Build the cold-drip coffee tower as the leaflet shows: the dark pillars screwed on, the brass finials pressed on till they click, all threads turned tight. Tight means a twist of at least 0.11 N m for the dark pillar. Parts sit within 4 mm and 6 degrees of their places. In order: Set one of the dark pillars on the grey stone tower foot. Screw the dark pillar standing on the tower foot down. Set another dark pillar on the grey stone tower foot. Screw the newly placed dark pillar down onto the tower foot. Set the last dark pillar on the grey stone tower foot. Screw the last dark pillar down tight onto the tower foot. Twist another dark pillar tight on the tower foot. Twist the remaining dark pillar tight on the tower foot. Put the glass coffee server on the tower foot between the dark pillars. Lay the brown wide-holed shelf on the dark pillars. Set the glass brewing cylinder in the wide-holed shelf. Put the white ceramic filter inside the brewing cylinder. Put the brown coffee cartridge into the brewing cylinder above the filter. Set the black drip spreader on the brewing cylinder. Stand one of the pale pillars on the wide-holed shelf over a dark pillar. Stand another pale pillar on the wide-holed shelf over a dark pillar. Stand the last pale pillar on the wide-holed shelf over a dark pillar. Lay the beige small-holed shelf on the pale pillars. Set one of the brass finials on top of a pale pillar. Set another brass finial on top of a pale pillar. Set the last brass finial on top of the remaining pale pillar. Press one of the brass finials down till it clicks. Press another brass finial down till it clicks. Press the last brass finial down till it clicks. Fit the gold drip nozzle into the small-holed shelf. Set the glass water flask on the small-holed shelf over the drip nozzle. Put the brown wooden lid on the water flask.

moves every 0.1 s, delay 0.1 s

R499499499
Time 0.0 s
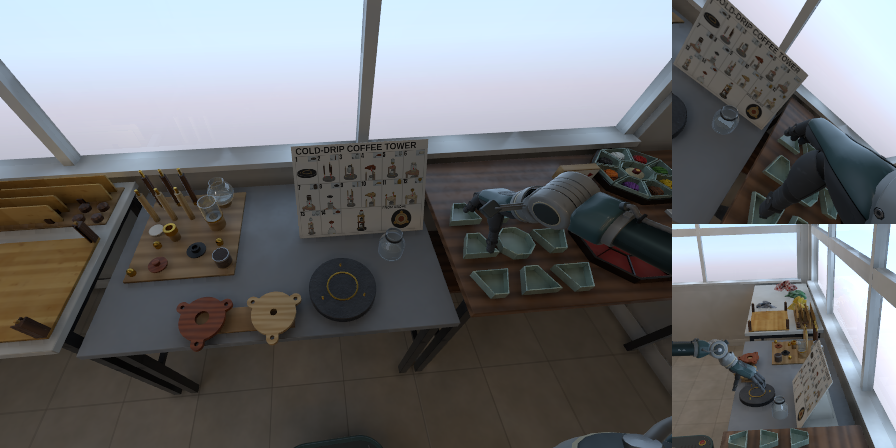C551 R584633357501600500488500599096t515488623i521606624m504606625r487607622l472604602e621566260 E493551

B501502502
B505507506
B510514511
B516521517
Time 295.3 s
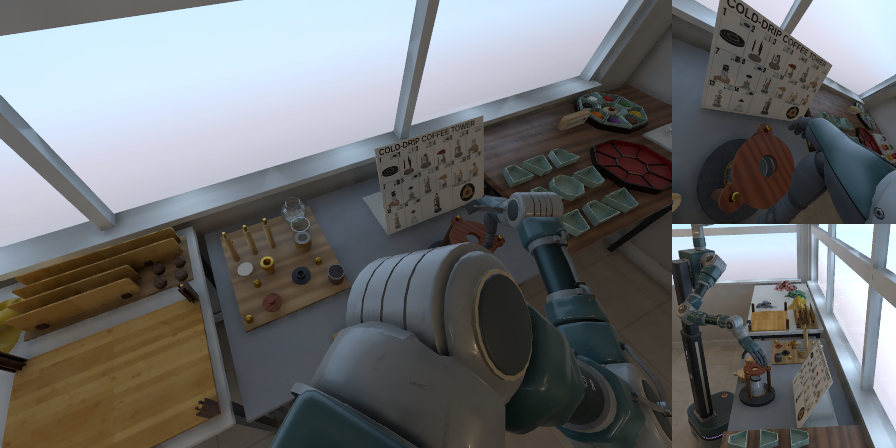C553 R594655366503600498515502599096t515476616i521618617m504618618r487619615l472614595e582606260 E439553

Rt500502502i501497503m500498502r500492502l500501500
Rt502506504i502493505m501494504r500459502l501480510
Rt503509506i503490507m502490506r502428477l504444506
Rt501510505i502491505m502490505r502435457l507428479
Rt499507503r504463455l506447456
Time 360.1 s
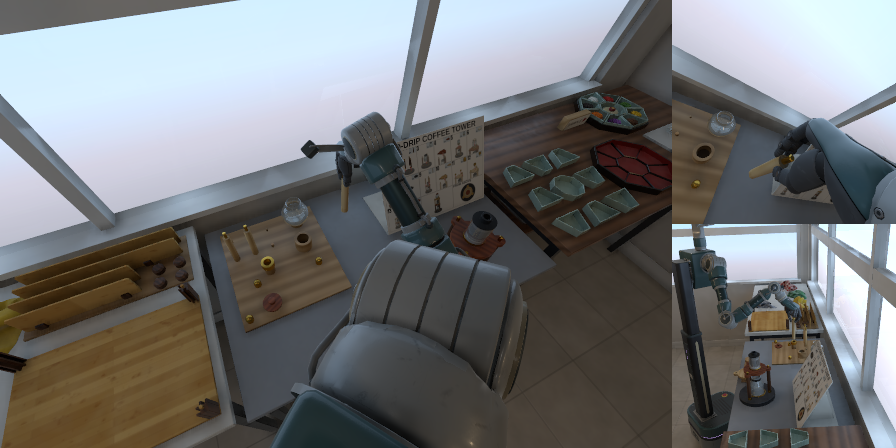C553 R509627385501600501485499599012t515533624i524559626m506561625r490543556l478542551e554621302 E439553

R552480493
R551481493
R551482492500501500500
R552482491
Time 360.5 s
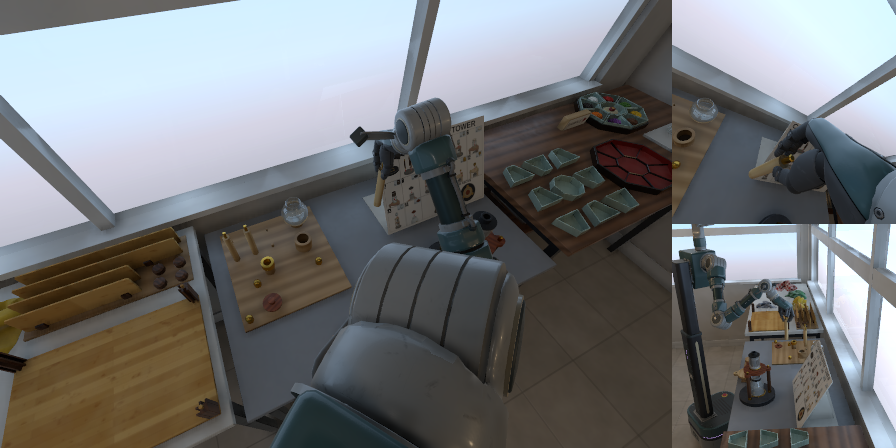C553 R531619383501600501485499599012t515533624i524559626m506561625r490543556l478542551e562618297 E439553

R552482491500501499500
R552483491
R552485490
R552486489500501500500
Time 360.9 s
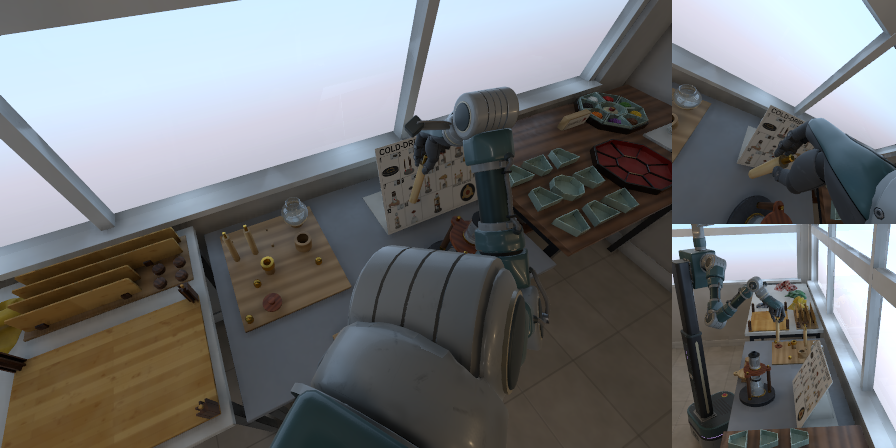C553 R553611379501600501487499599012t515533624i524559626m506561625r490543556l478542551e569615292 E439553

R552487489
R552489488
R553492487500501499500
R553495486
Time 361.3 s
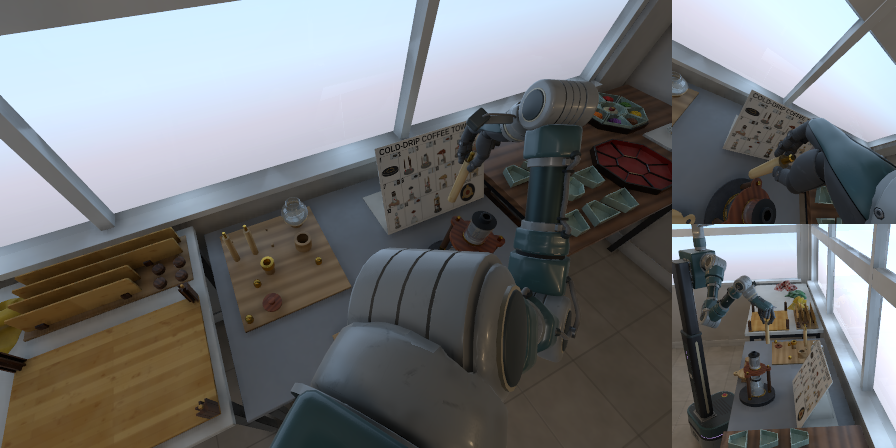C553 R576606375501600501487499599012t515533624i524559626m506561625r490543556l478542551e575611289 E439553

R552500486
R550506485
R545518484500501499500
R538529485
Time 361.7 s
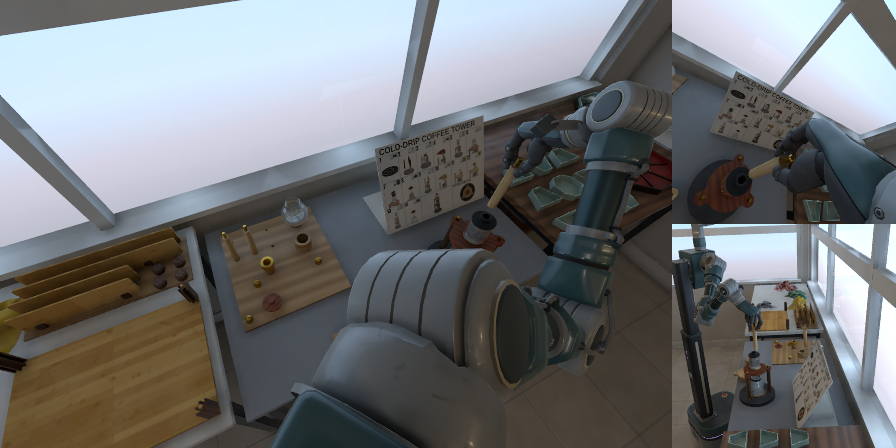C553 R598606369501600501488499599012t515533624i524559626m506561625r490543556l478542551e580607284 E439553

R526538488
R514542492500501500500
R504536496
R500525498
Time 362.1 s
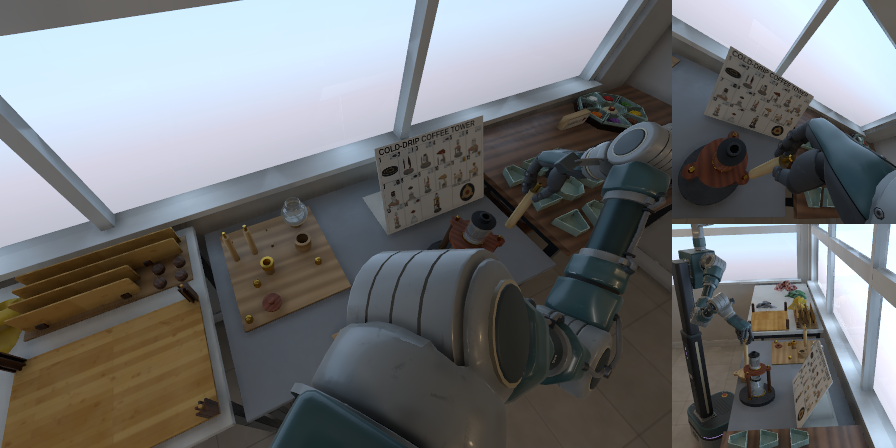C553 R611621364501600501489500599012t515533624i524559626m506561625r490543556l478542551e578610278 E439553

R498512500
hold
hold
hold
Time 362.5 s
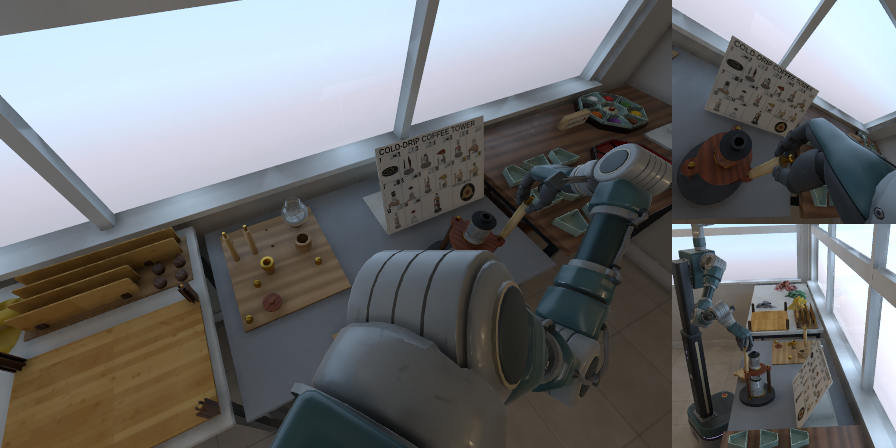C553 R612628364501600501490500599012t515533624i524559626m506561625r490543556l478542551e576613276 E439553

hold
hold
R497499500
hold
Ri499491497m499492496
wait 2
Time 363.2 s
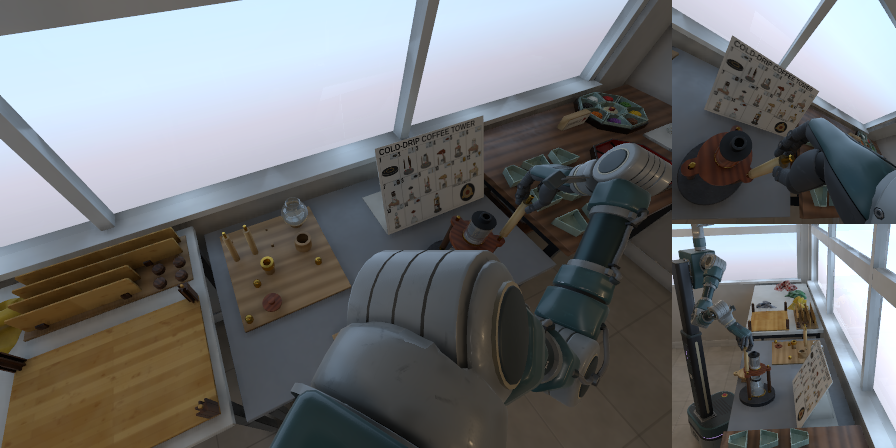C553 R611628364501600501490500599011t515534624i525559626m506561625r490543556l478542551e576613276 E439553

Rt502514496i498492498m500493497
Rt502511497i498494498m500494498
hold
hold
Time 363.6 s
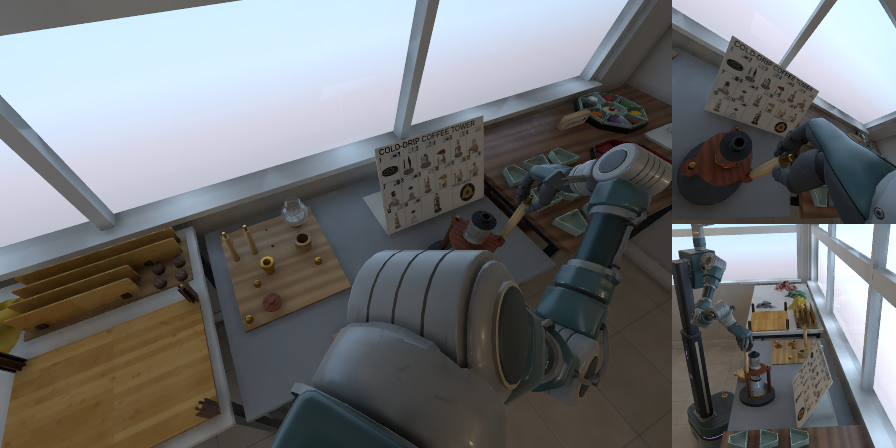C553 R611628364501600501490500599012t515533624i524559626m506561625r490543556l478542551e576613276 E439553

hold
hold
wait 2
R498501499
R497502499
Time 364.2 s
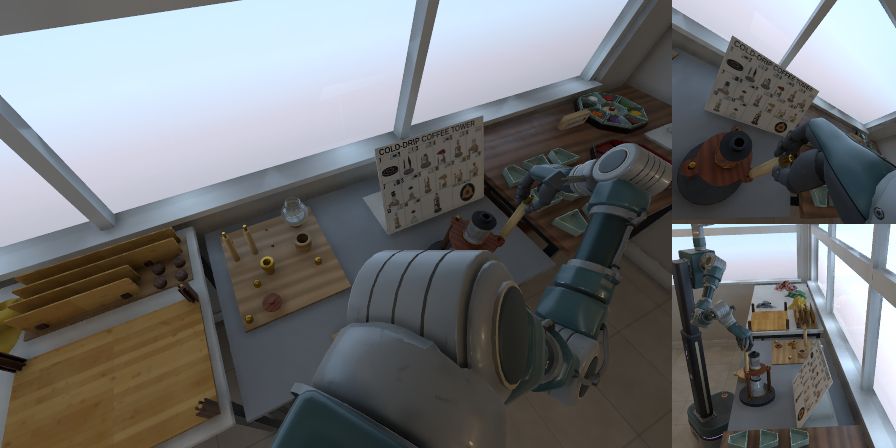C553 R611628364501600501490500599012t516533625i524559626m506560625r490543556l478542551e576613276 E439553

R497503499
R497503500t500512497
R498504500
R498505499
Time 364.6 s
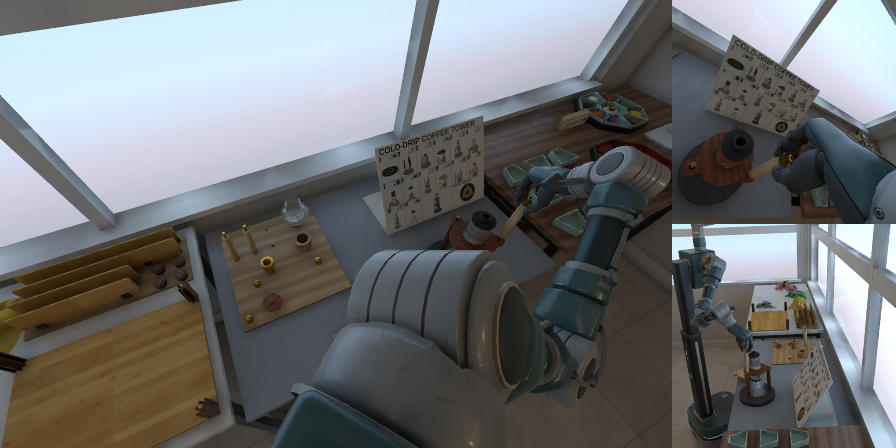C553 R611629364501600501490500599012t516533625i524559626m506560625r490543556l478542551e575614276 E439553

R498505499
R498504500
R498504500
R499505499
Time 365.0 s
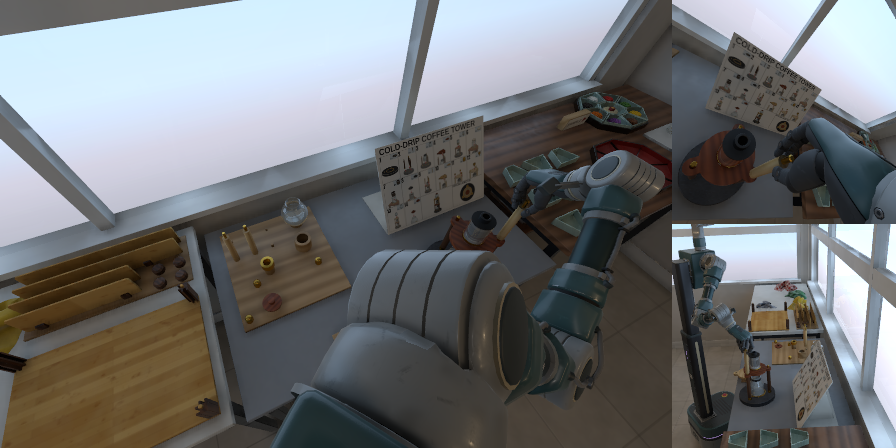C553 R611632364501600500490500599012t515533625i524559626m506561625r490543556l478542551e575614275 E439553

R499505499
R498504499
R498504500
R498503500
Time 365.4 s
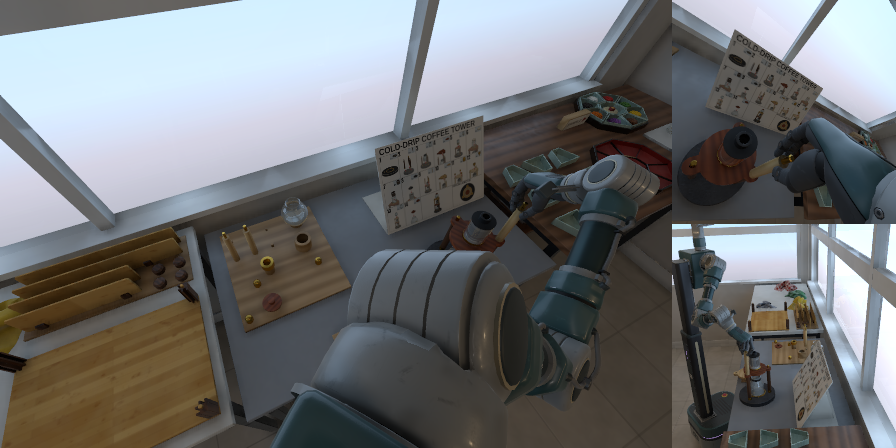C553 R611634364501600501490500599012t515533625i524559626m506561625r490543556l478542551e574615275 E439553

R499499500t501513496i499493498
Rt501514495m500493497
hold
R498500499
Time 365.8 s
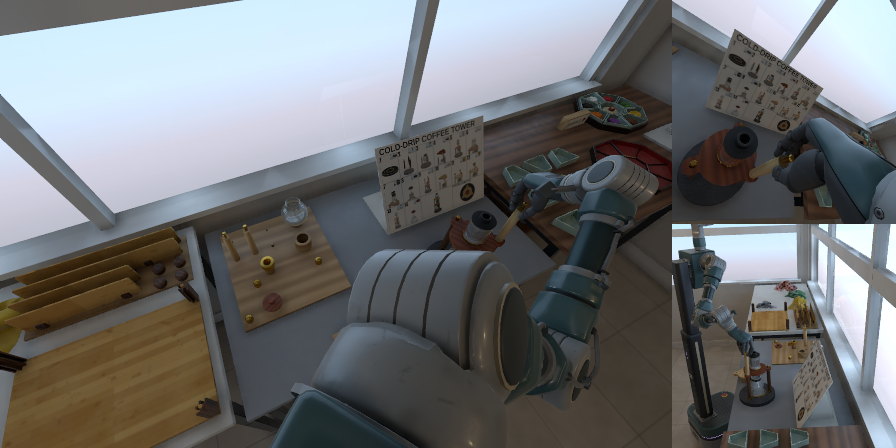C553 R611634364501600501490500599011t515533624i525559626m506561625r490543556l478542551e574615275 E439553

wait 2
Rt501513496m500494497
Rt500506499i499497499m500497499
Rt500499500i500501500m500500501
Rm500501500
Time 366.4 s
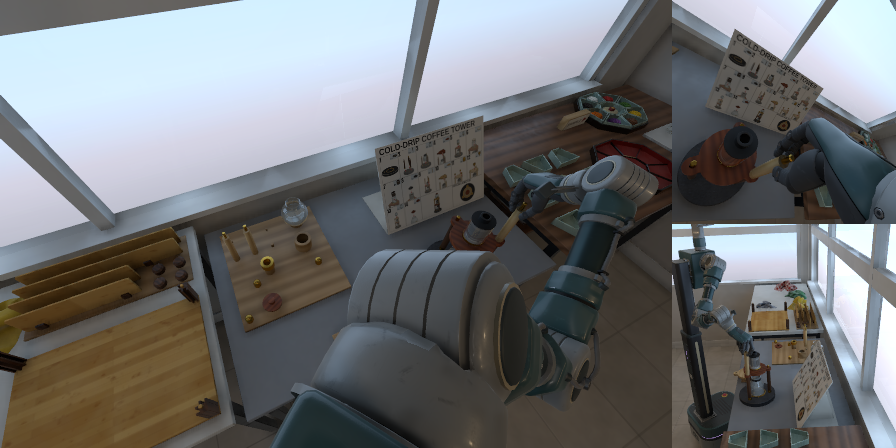C553 R611634364501600501490500599012t515532625i525559626m506561625r490543556l478542551e574615275 E439553

Rt500499500i500502500m500502500
Rt500499500i500502500m500502500
R498499499t500497500i500504500m500504500
Rt500491500i500511500m500509500r500498503l500499501
Rt500490500i499512500m500510500r500498506l501498505
Rr500499505l500498504
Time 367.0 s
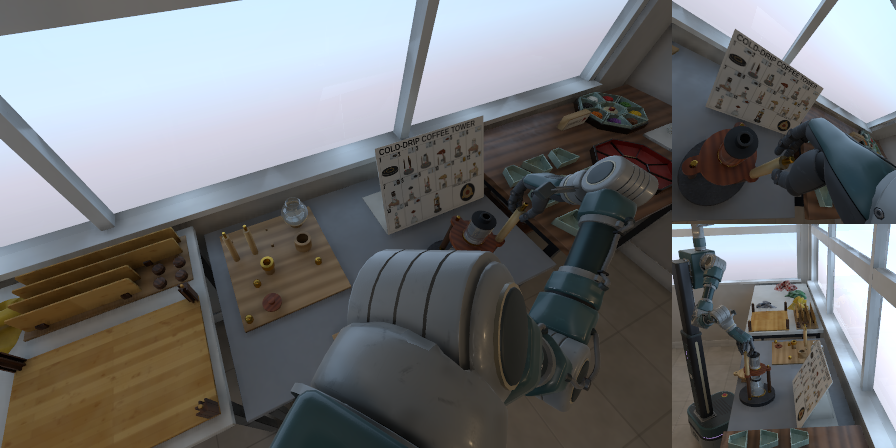C553 R611634364501600501490500599022t515528625i525565626m506566625r490542556l478542551e574615275 E439553

Rr500500503l501498506
Rr500500502
Rr500500502l501500504
Rr500500502l500500502
